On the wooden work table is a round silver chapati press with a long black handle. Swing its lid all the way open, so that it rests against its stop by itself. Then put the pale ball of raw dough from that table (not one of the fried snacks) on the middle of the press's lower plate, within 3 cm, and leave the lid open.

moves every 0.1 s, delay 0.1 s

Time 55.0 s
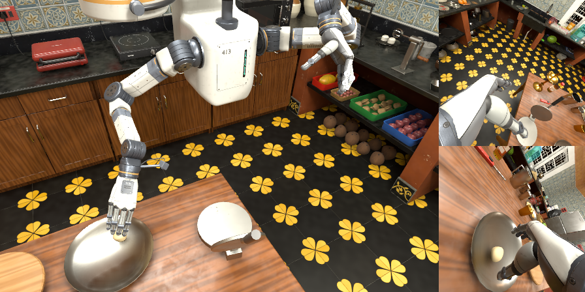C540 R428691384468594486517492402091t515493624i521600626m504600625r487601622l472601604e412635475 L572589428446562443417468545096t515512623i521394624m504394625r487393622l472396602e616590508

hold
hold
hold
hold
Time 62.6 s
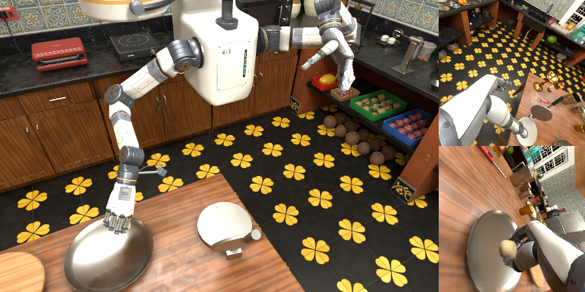C540 R427695380467593486517491402026t515525625i521566625m504565626r488560622l472562609e412636472 L572589428446562443417468545096t515512623i521394624m504394625r487393622l472396602e616590508

Rt500503499m500498499r500499500
hold
Ri500498500r500499500
hold
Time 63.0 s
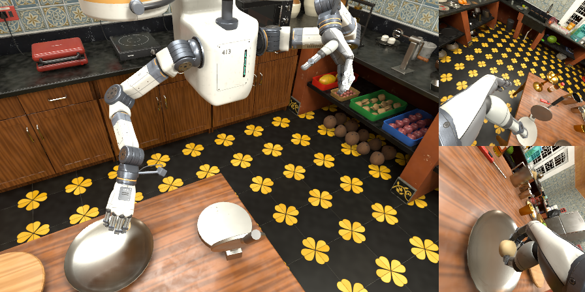C540 R427695380467593486517491402024t515526624i521566626m504564625r488559622l472561609e412636472 L572589428446562443417468545096t515512623i521394624m504394625r487393622l472396602e616590508

Rm500499500
Rt500502500
hold
hold
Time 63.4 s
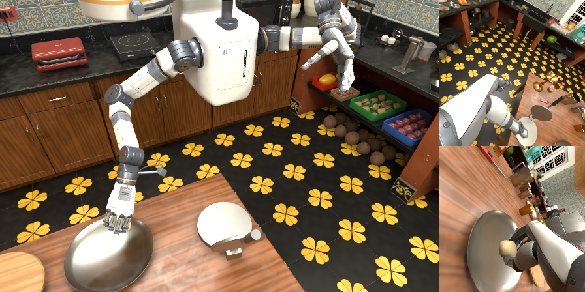C540 R427695380467593486517491402024t515526624i521565626m504564625r488559622l472561609e412636472 L572589428446562443417468545096t515512623i521394624m504394625r487393622l472396602e616590508

Rm500499500l500499500
Rt500503500r500499500
R508497501500498500500
R519493503500496500500i500498500
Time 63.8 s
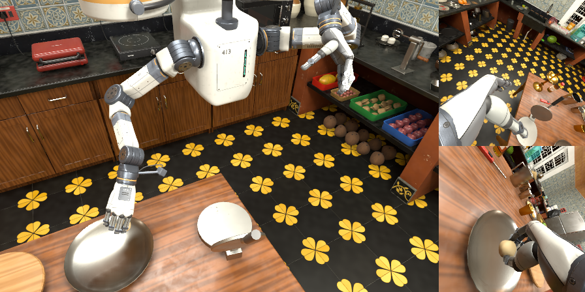C540 R427695380467593486517491402024t515526625i521565626m504564626r488558622l472560609e412636472 L572589428446562443417468545096t515512623i521394624m504394625r487393622l472396602e616590508

R529491505500495500500i500497499m500498499r500499500l500499500
R536491506500494500500t500503499
R542491507500492500500m500498500
R548492507500490500500
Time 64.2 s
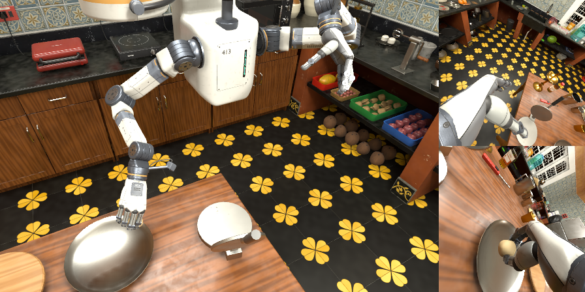C540 R438692382468593483524491403022t515527625i521564625m504563625r488557622l472559609e413637472 L572589428446562443417468545096t515512623i521394624m504394625r487393622l472396602e616590508

R550494508501490500500
R552495508501490500500
R551497508500491499500
R551499508500491499500
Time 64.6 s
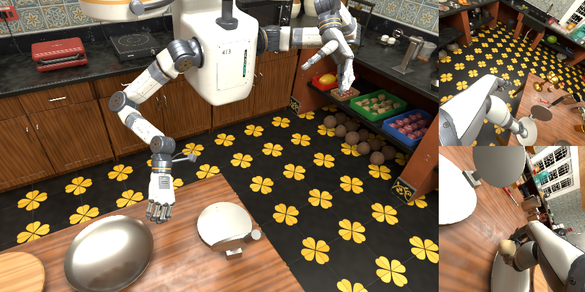C540 R460688386470593479538492408021t515527624i521564625m504562626r488557622l472559609e417641467 L572589428446562443417468545096t515512623i521394624m504394625r487393622l472396602e616590508

R551501508500490500500
R551503507500490500500
R551507508500490499500
R550512508501490499500
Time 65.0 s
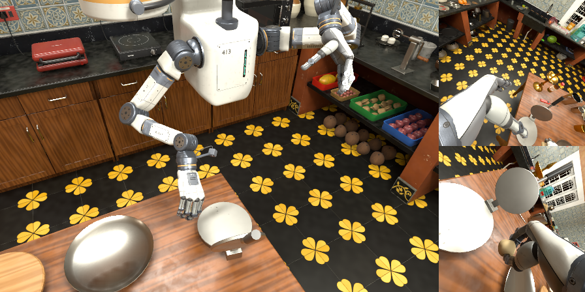C540 R482689389474593475551491414021t515527624i521564625m504562626r488557622l472559609e427649462 L572589428446562443417468545096t515512623i521394624m504394625r487393622l472396602e616590508

R544517506500492500500
R538520505500495500500
R528523505500497499500
R518524503
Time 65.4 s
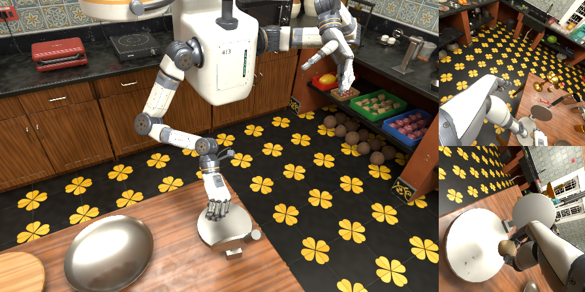C540 R502695392477593472561492421021t515527624i521564625m504562626r488557622l472559609e440656460 L572589428446562443417468545096t515512623i521394624m504394625r487393622l472396602e616590508

R509520502e508504502
R503515501
R500509500500500500500
hold
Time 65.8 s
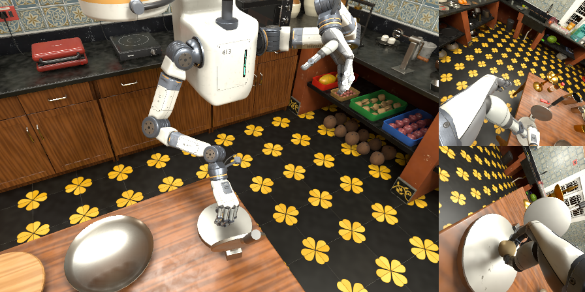C540 R507704393478593472561491421020t515527624i521564625m504562626r488557622l472559609e444659461 L572589428446562443417468545096t515512623i521394624m504394625r487393622l472396602e616590508

hold
hold
hold
hold
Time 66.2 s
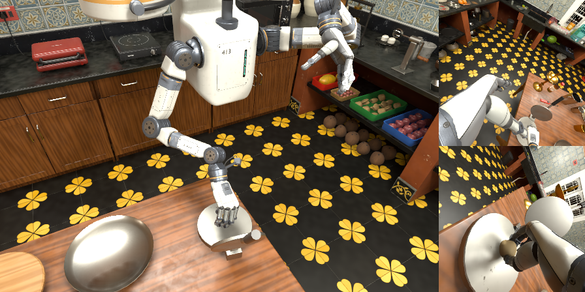C540 R507704393478593472561491422020t515528624i521564625m504562626r488557622l472559609e444659461 L572589428446562443417468545096t515512623i521394624m504394625r487393622l472396602e616590508

hold
hold
hold
hold
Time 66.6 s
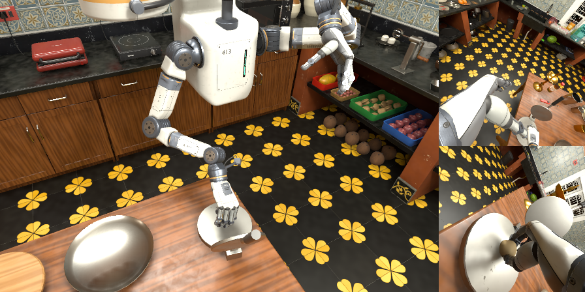C540 R507705393478593472561491422020t515528624i521564625m504562626r488557622l472559609e444659462 L572589428446562443417468545096t515512623i521394624m504394625r487393622l472396602e616590508

hold
hold
hold
hold
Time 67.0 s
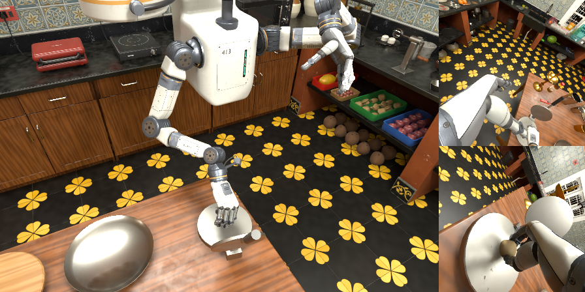C540 R507705393478593472561491422020t515528624i521564625m504562626r488557622l472559609e444659462 L572589428446562443417468545096t515512623i521394624m504394625r487393622l472396602e616590508

hold
hold
hold
hold
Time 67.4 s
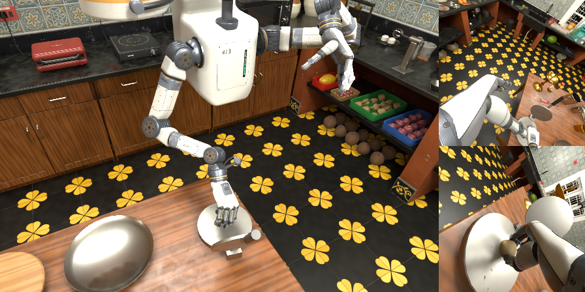C540 R507705393478593472561491421020t515528624i521564625m504562626r488557622l472559609e444659462 L572589428446562443417468545096t515512623i521394624m504394625r487393622l472396602e616590508

hold
hold
hold
hold
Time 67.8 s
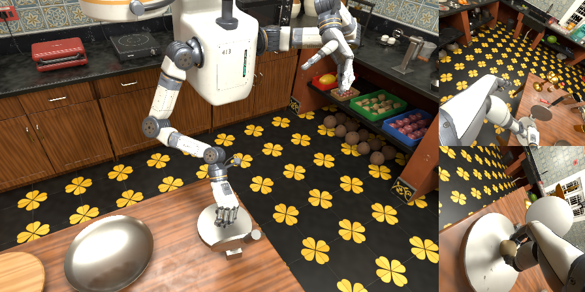C540 R507705393478593472561491421020t515528624i521564625m504562626r488557622l472559609e444659462 L572589428446562443417468545096t515512623i521394624m504394625r487393622l472396602e616590508

hold
hold
hold
hold
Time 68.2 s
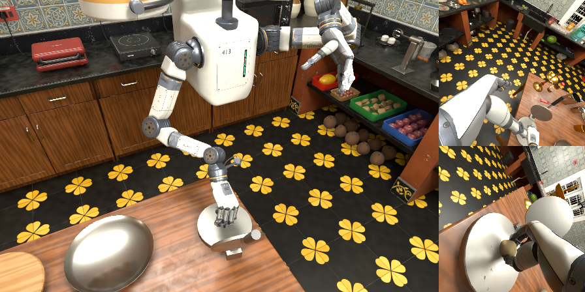C540 R507705393478593472561491421020t515528624i521564625m504562626r488557622l472559609e444659462 L572589428446562443417468545096t515512623i521394624m504394625r487393622l472396602e616590508

hold
hold
hold
hold
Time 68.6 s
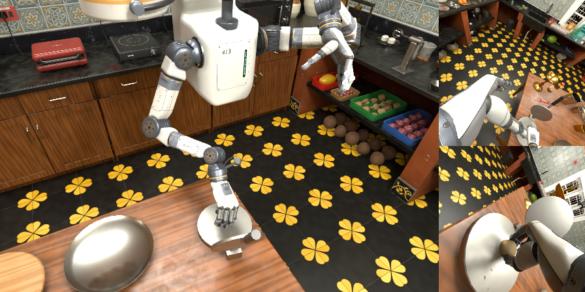C540 R507705393478593472561491421020t515528624i521564625m504562626r488557622l472559609e444659462 L572589428446562443417468545096t515512623i521394624m504394625r487393622l472396602e616590508

hold
hold
Rt501500500i500501500m500501500r500502500l500502501
Rt500492501i500509501m500510501r500511501l499512502
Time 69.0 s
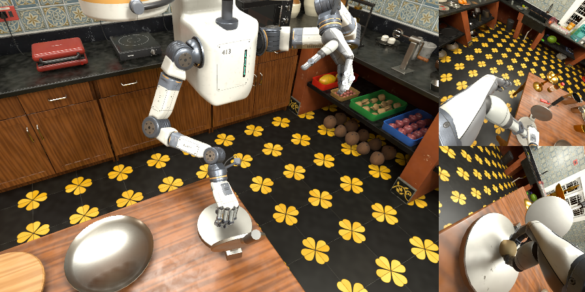C540 R507705393478593472561491421020t515528624i521563625m504562626r488557622l472559609e444659462 L572589428446562443417468545096t515512623i521394624m504394625r487393622l472396602e616590508

Rt500482501i500520501m500521501r500523501l499524501
Rt500479500i500522500m500518500r500526500l499525499
Rm500515499l501515498
Rr500510499l502506499
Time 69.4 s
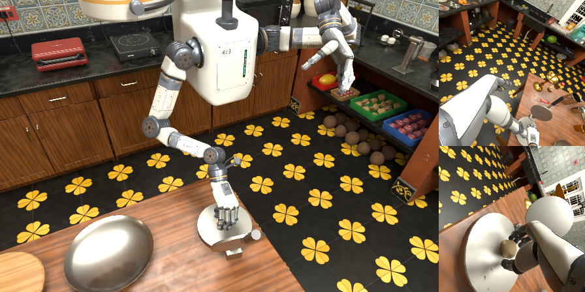C540 R507705393478593472561491421054t515512625i521582626m504580627r487579623l471582611e444659462 L572589428446562443417468545096t515512623i521394624m504394625r487393622l472396602e616590508

Rl502503499
Rl501503499
hold
hold
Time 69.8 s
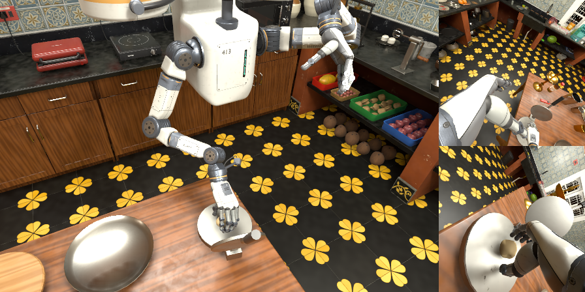C540 R507705393478593472561491421068t515505624i521588626m504588626r487588622l473589609e444659462 L572589428446562443417468545096t515512623i521394624m504394625r487393622l472396602e616590508

R500497500
R500491500
R501484502
R503477504
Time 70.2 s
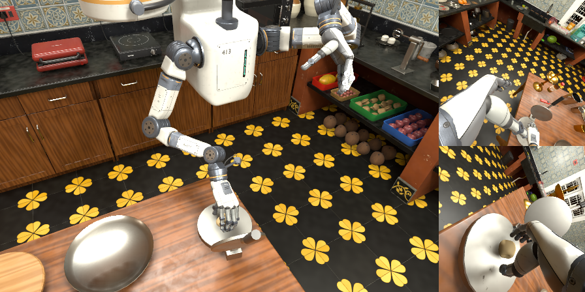C540 R507703393478593472561491421068t515505624i521588626m504588626r487588622l473590609e444659461 L572589428446562443417468545096t515512623i521394624m504394625r487393622l472396602e616590508

R505471508
R508465512
R509465515
R509468515
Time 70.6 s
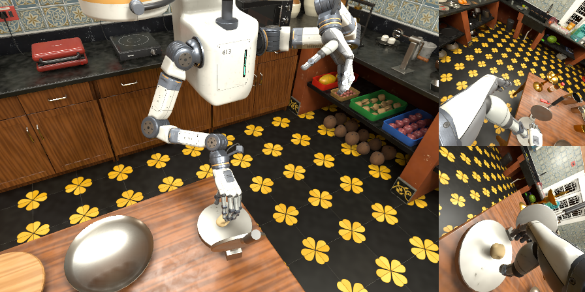C540 R509691397478593472561491422068t515505624i521588626m504588626r487588622l473590609e444658460 L572589428446562443417468545096t515512623i521394624m504394625r487393622l472396602e616590508

R509473514
R507479512
R505485509
R502493504
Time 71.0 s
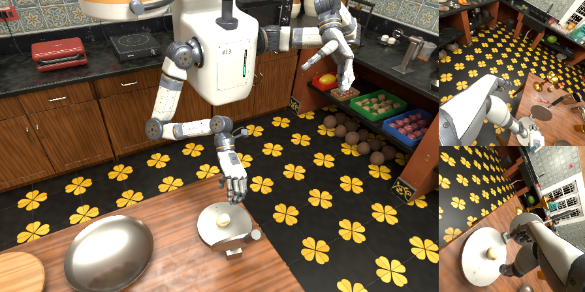C540 R513679403478593472561491422068t515505624i521588626m504588626r487588622l473590609e448659458 L572589428446562443417468545096t515512623i521394624m504394625r487393622l472396602e616590508

hold
hold
hold
hold
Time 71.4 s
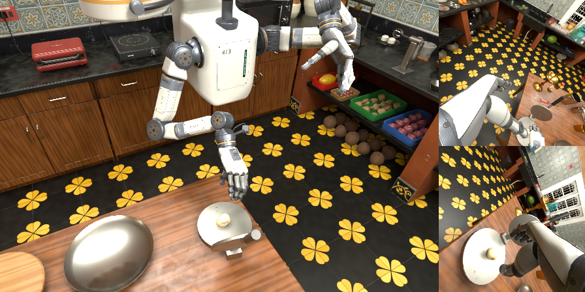C540 R513677404478593472562491422068t515505624i521588626m504588626r487588622l473590609e449659458 L572589428446562443417468545096t515512623i521394624m504394625r487393622l472396602e616590508

hold
hold
hold
hold
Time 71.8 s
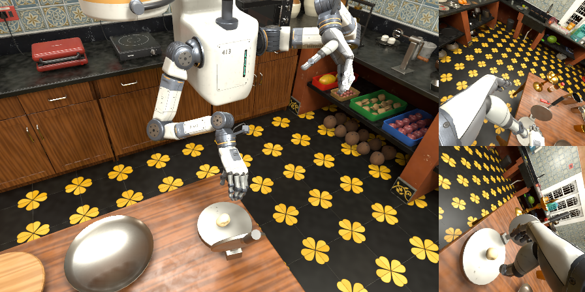C540 R513677404478593472561491422068t515505624i521588626m504588626r487588622l473590609e449659458 L572589428446562443417468545096t515512623i521394624m504394625r487393622l472396602e616590508

hold
hold
hold
hold
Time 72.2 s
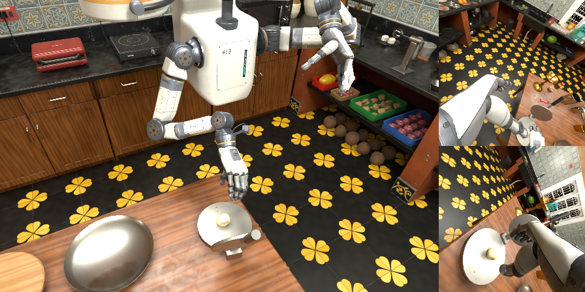C540 R513677404478593472561491422068t515505624i521588626m504588626r487588622l473590609e449659458 L572589428446562443417468545096t515512623i521394624m504394625r487393622l472396602e616590508

hold
hold
hold
hold
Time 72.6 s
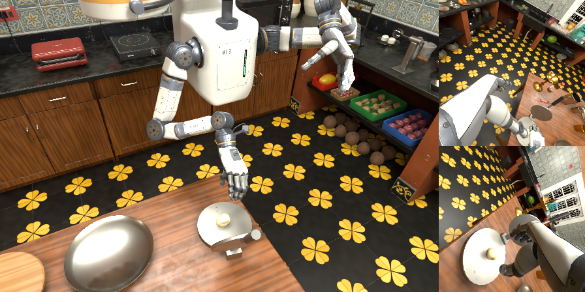C540 R513677404478593472561491422068t515505624i521588626m504588626r487588622l473590609e449659458 L572589428446562443417468545096t515512623i521394624m504394625r487393622l472396602e616590508

hold
hold
hold
hold
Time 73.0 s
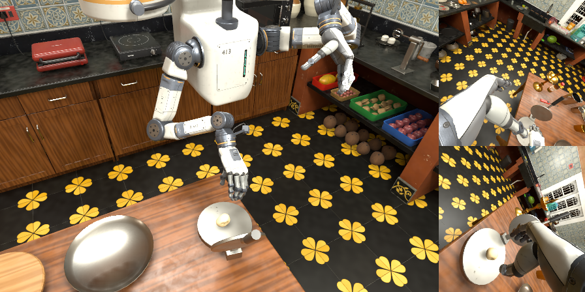C540 R513677404478593472561491422068t515505624i521588626m504588626r487588622l473590609e449659458 L572589428446562443417468545096t515512623i521394624m504394625r487393622l472396602e616590508

hold
hold
hold
hold
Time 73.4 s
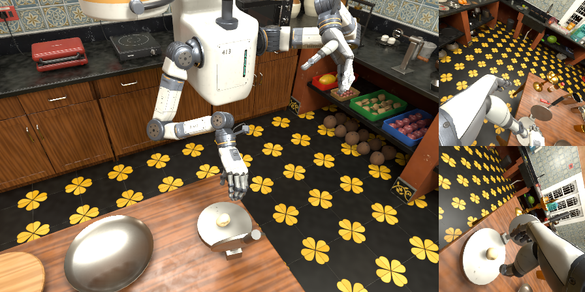C540 R513677404478593472561491422068t515505624i521588626m504588626r487588622l473590609e449659458 L572589428446562443417468545096t515512623i521394624m504394625r487393622l472396602e616590508

hold
hold
hold
hold
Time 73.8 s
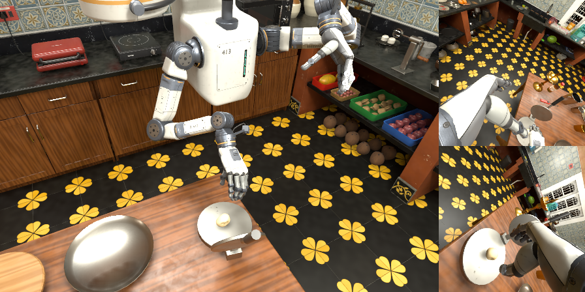C540 R513677404478593472561491422068t515505624i521588626m504588626r487588622l473590609e449659458 L572589428446562443417468545096t515512623i521394624m504394625r487393622l472396602e616590508

hold
hold
hold
hold
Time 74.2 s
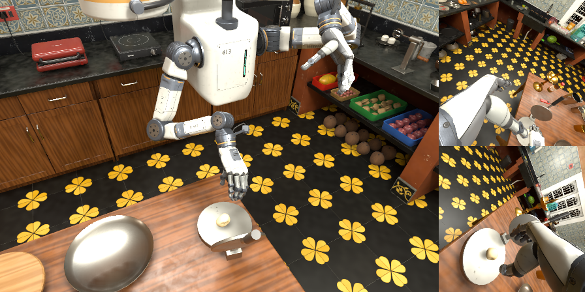C540 R513677404478593472561491422068t515505624i521588626m504588626r487588622l473590609e449659458 L572589428446562443417468545096t515512623i521394624m504394625r487393622l472396602e616590508

hold
hold
hold
hold
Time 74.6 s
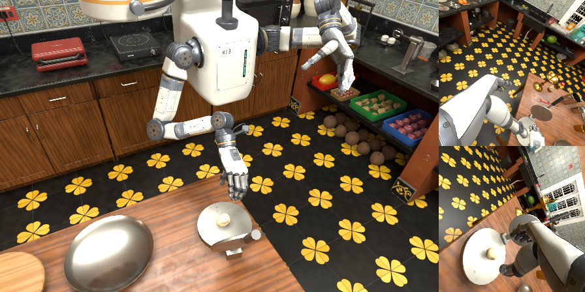C540 R513677404478593472561491422068t515505624i521588626m504588626r487588622l473590609e449659458 L572589428446562443417468545096t515512623i521394624m504394625r487393622l472396602e616590508

hold
hold
hold
hold
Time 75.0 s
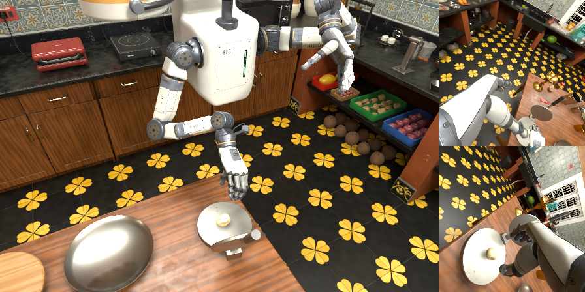C540 R513677404478593472561491422068t515505624i521588626m504588626r487588622l473590609e449659458 L572589428446562443417468545096t515512623i521394624m504394625r487393622l472396602e616590508

hold
hold
hold
hold
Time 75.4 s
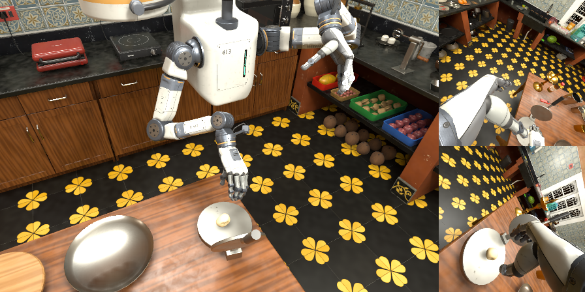C540 R513677404478593472561491422068t515505624i521588626m504588626r487588622l473590609e449659458 L572589428446562443417468545096t515512623i521394624m504394625r487393622l472396602e616590508

done
